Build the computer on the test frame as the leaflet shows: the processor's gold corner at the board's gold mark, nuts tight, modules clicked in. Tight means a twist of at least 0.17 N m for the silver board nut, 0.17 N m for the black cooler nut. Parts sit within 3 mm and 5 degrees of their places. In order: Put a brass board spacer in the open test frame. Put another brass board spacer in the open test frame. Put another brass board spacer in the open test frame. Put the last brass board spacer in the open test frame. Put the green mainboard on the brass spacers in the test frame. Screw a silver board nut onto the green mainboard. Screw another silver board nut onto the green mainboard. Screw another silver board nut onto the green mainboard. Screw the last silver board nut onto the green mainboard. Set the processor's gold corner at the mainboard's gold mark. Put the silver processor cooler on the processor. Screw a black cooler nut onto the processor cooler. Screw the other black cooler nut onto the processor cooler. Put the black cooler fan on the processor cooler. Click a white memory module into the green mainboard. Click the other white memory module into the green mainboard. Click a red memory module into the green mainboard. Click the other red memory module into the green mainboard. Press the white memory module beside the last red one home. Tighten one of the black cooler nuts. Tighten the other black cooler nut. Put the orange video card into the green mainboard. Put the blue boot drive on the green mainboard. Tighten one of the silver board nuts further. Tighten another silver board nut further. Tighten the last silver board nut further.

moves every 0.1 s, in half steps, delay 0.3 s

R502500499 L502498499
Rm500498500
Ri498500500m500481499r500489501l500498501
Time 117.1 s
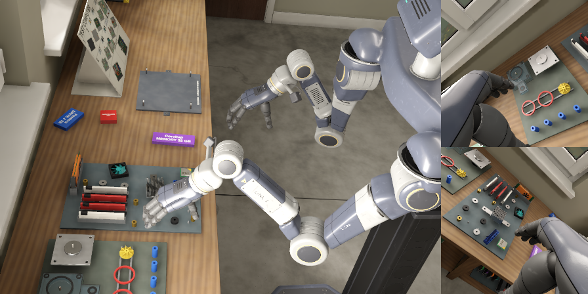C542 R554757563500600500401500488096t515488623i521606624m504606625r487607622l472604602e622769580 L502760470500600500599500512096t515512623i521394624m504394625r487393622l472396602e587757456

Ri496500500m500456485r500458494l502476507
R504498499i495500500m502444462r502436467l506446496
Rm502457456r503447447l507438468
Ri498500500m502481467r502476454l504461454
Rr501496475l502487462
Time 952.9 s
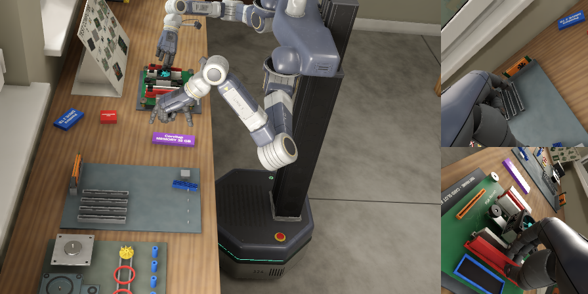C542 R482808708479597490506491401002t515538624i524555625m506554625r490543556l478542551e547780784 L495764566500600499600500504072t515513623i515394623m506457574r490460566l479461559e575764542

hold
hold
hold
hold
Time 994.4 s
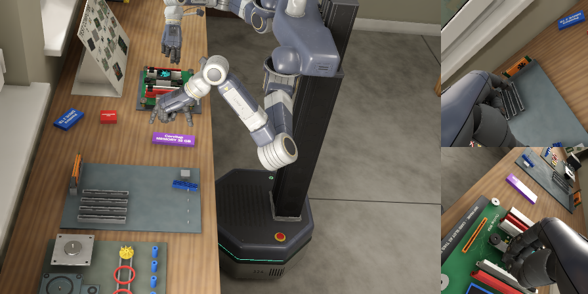C542 R491797703500600500504500400000t516545622i524552626m505548624r490541560l479540555e537767783 L495764566499600499600501504072t515513623i515394623m506457574r490460566l479461559e575764542

Rt500501500m499501500
Rt500493502i501507503m500499497
Rt500477504i500526504m500491485r500500501
Rt499462504i496543501m501490465r500500502l500500502
Rt500453500i493543497m500497456r500499505l501498503
Rt500464497i494526496m501504467l500498503
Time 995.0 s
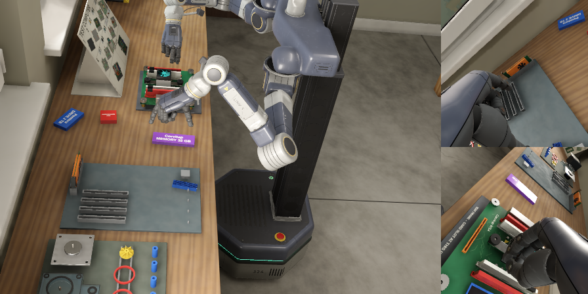C542 R491797704500600500504500400000t516542623i525556627m504549624r490541560l479540555e537767783 L495764566499600499600501504072t515513623i515394623m506457574r490460566l479461559e575764542

Rt501479496i495515495m501505484l500499503
Rt500490497i496506497m501502495
Ri497504498
hold
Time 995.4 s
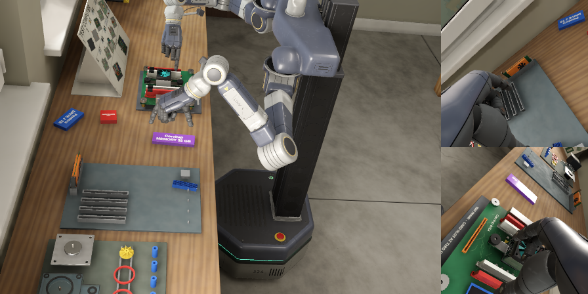C542 R491798704500600500504500400064t515494625i519601626m505544577r490540565l479539558e537767783 L495764566499600499600501504072t515513623i515394623m506457574r490460566l479461559e575764542

Rt500500501m501499499
hold
R505496497500494500500t500513502i499486502m500499500
R510484486499478503500t500514502i499481502e482490491
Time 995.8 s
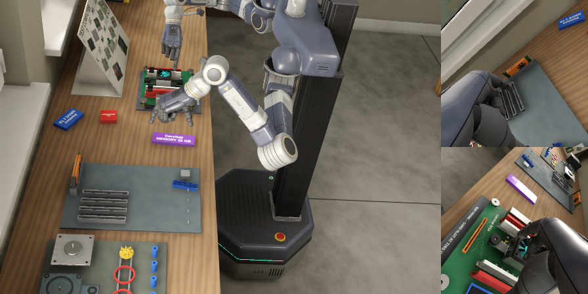C542 R491797704500600500504500400073t515487623i516606623m506544575r490540566l479539559e537767783 L495764566499600499600501504072t515513623i515394623m506457574r490460566l479461559e575764542

R515480476499466506500t500514501i500483501e473488485
R520488465497464507500i500487500e468494478
R523500463498464504500i500487500e465500473
R523510463498462504500i500488500e467506472
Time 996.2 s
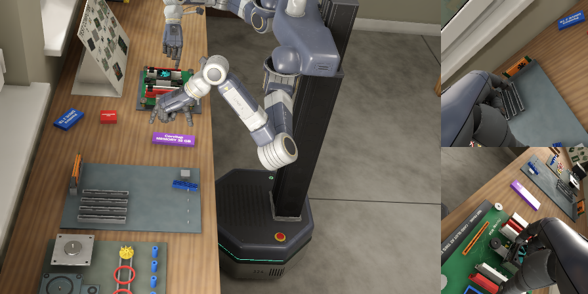C542 R493795700498600500519500402052t515499624i515588625m506543574r490540566l479539559e533765781 L495764566499600499600501504072t515513623i515394623m506457574r490460566l479461559e575764542

R520520469496462505500t499501498i500495500
R514530478496464505500t500509499i500496500
R510538486499466506500t500512500
R507544493499470506500t500512500
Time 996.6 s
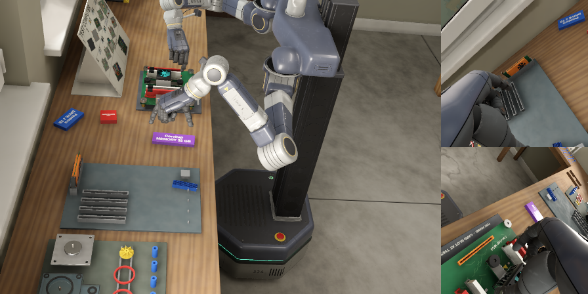C542 R497797692494600496546499411040t515504624i515576625m506543574r490540566l479539559e527767775 L495764566499600499600501504072t515513623i515394623m506457574r490460566l479461559e575764542

R504538499498480504500t500501500i500498500
R504518502498490501500t500506500i501491499m500500499r500500499l500500499
R501504502t500504500i500499500m501500500r500500501l500500501
R501500502
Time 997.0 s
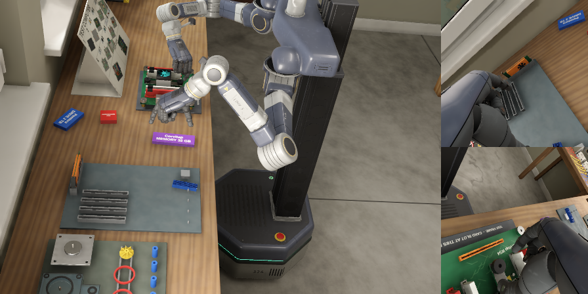C542 R498806690492599493564500423028t515516624i515574625m506543574r490540566l479539559e525772772 L495764566500600499600501504072t515513623i515394623m506457574r490460566l479461559e575764542

Rm500500501l500500501
Rt500501500
Ri500501500
hold
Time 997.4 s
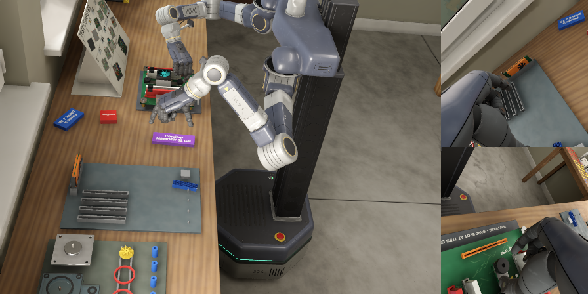C542 R498807690492599493565500424023t515520624i515573625m506543575r490540566l478539560e525773771 L495764566499600499600501504072t515513623i515394623m506457574r490460566l479461559e575764542

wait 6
Rt500502500i500499500
hold
Rt500509499i500492499m500500498r500500498l501500498
Rt500503500i500496500m500501500r499500500l501500500
Rt500507499i500494499m500500499r500500499l500500499
Rt500499500i500501500m500500501r500500501l500500501
hold
R503508501e500496500
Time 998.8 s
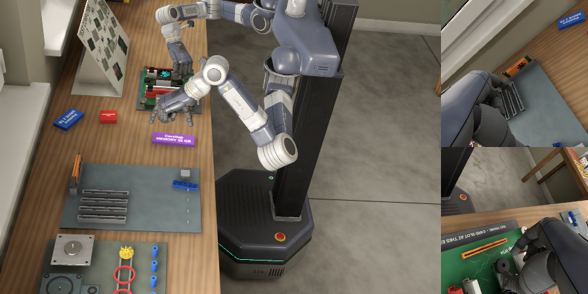C542 R498807690492599493565500424013t515527624i516567625m506543574r490540566l479539559e525773771 L495764566499600499600501504072t515513623i515394623m506457574r490460566l479461559e575764542

R502520499
R501524502
R501522502
R503514501
hold
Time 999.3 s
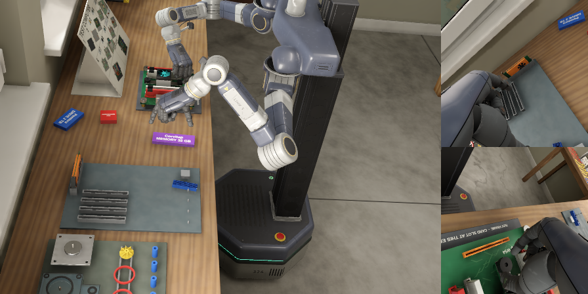C542 R498810690492599493565500424016t515525624i516569625m506543574r490540566l479539560e525773771 L495764566500600499600501504072t515513623i515394623m506457574r490460566l479461559e575764542

R501500502
hold
hold
hold
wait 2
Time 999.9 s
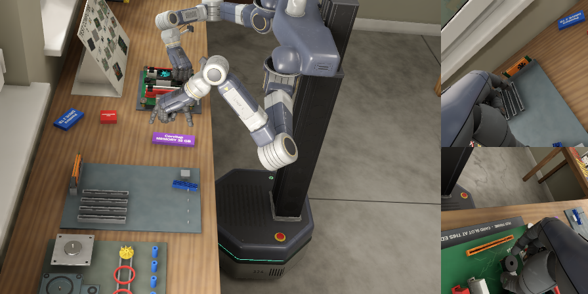C542 R498812690492599493565500424016t515525624i516569625m506543574r490540566l479539560e526775771 L495764566499600499600501504072t515513623i515394623m506457574r490460566l479461559e575764542

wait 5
Rt500504500i500497500
hold
hold
Rt500501500i500497500
Rt500498500
Ri500497500
Ri500497500
hold
Ri500497500
Ri499501500
Rt500508498i500494498m500500499r500500499l500500499
Rt502521494i503482493m500500497r500500497l500500497
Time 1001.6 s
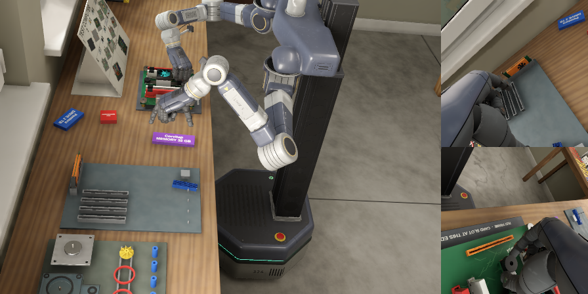C542 R498812690492599493565500424011t515527624i515563625m506543574r490540566l479539560e526775771 L495764566499600499600501504072t515513623i515394623m506457574r490460566l479461559e575764542

Rt503533487i506470486l501500497
Rt504536484i507466482m500500497r500500497
Rm500500497r500500497l501501497
Rm500500497r500500497
Rm500500497r500500497
Rm500500497r500500497l500500498
hold
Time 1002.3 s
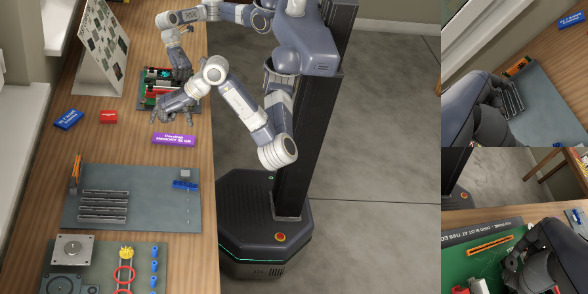C542 R498812690492599493565500424007t515530623i516561624m506544570r490540562l479539556e526775771 L495764566500600499600501504072t515513623i515394623m506457574r490460566l479461559e575764542

Rm500500497r500501497l500500498
R503498501500504500500
R503498501500510500500m500500497l500501498
R503498501500516500500
R503498501500518500500m500501498r499501499
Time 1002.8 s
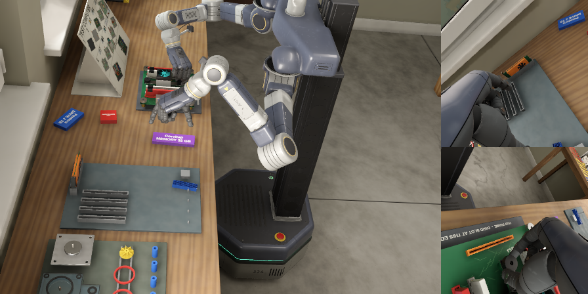C542 R498812690492599493565500424007t515530624i516561624m507544566r491540558l479540553e526775772 L495764566500600499600501504072t515513623i515394623m506457574r490460566l479461559e575764542

R503498501498518501500
R503498501498518501500e512500511
R502498499500516500500t507535484r500502499l500501500
hold
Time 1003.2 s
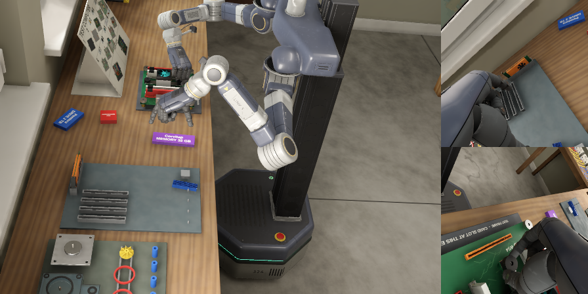C542 R498812690492599494555500417007t513530623i516561624m507544563r490541557l479541551e529776774 L495764566500600499600501504072t515513623i515394623m506457574r490460566l479461559e575764542

hold
Rt509535484i506467483
hold
hold
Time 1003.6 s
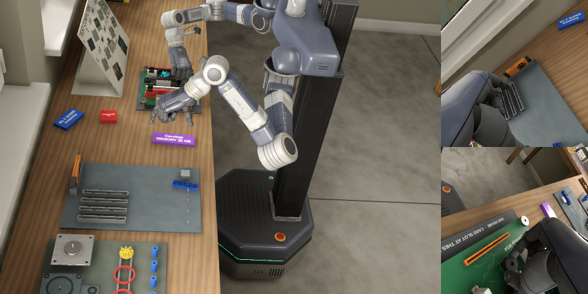C542 R498812690491599495548500412007t512530623i516560624m507545563r490543556l478542551e530776775 L495764566499600499600501504072t515513623i515394623m506457574r490460566l479461559e575764542

Rt510536484
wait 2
R501498502500506500500
R501498502500514500500
R501498502500518500500
R501498502500518500500t511536483i506468483
R500498500501518502500
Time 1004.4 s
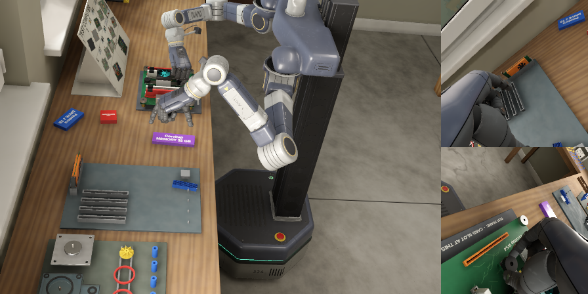C542 R498812690491599495544500410008t512530624i517560625m507545563r490543556l478542551e531776776 L495764566500600499600501504072t515513623i515394623m506457574r490460566l479461559e575764542

R500498500501520502500
R500498500498516501500t514536483
hold
hold
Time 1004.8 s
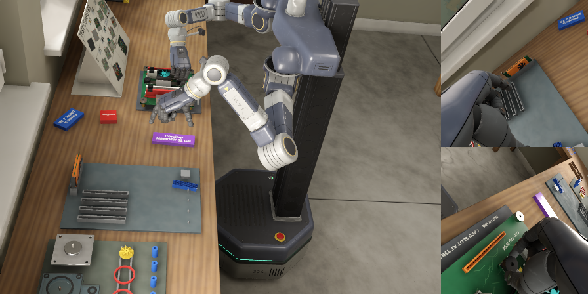C542 R498812690490600497531500405007t510530623i516560624m507545563r490543556l478542551e533777777 L495764566499600499600501504072t515513623i515394623m506457574r490460566l479461559e575764542

Rt516537483i506469484
hold
hold
Rt517537482
hold
hold
hold
Rt518537482
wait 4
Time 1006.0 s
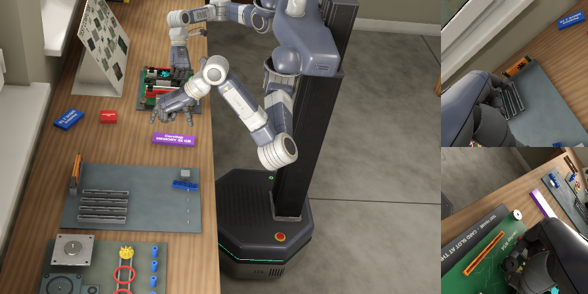C542 R498812690490599497529500404008t511530623i516560624m507545563r490543556l478542551e534777778 L495764566499600499600501504072t515513623i515394623m506457574r490460566l479461559e575764542

Rt518538481i506470484
hold
hold
hold
hold
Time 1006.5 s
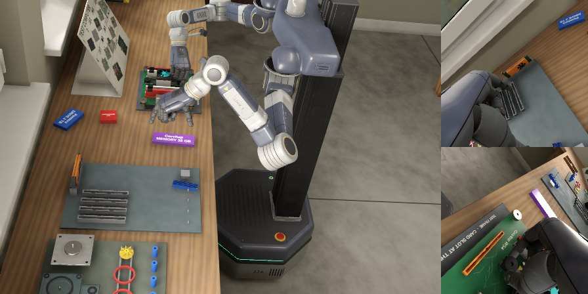C542 R498812690490599497529500404008t512529624i516560624m507545563r490543556l478542551e534777778 L495764566499600499600501504072t515513623i515394623m506457574r490460566l479461559e575764542

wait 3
R501498502500510500500e503492505
R501498502500518500500
R501498502500520500500
R501498502500520500500
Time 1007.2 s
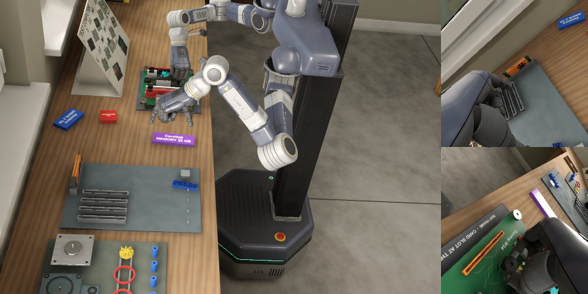C542 R498812690490599497527500404008t512529624i516560624m507545563r490543556l478542551e534777778 L495764566500600499600501504072t515513623i515394623m506457574r490460566l479461559e575764542

R501498502500520500500
R501498502500520500500
R501498502501514502500
hold
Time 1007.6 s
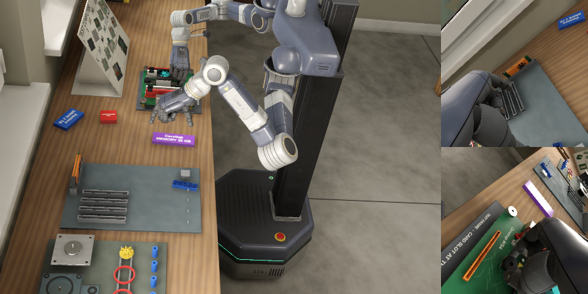C542 R498812690490600498514500401008t512529624i516560624m507545563r490543556l478542551e536777779 L495764566500600499600501504072t515513623i515394623m506457574r490460566l479461559e575764542

hold
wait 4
Rt515530488i504477490
Rt506511497i501492497
Rt500499500i500501500
